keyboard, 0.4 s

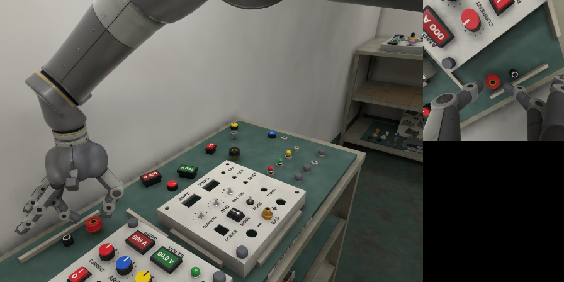R -287 425 483, -5 100 -1, -97 -5 -25, 41, tips 0 -33 176, 30 122 159, 0 31 178, -30 124 157. Base. Camera 501, -2 48 88, 100 5 0

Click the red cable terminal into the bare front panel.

> f16 x10 thumb 0 6 0 index 0 -1 0 middle 0 -6 0 ring 0 1 0
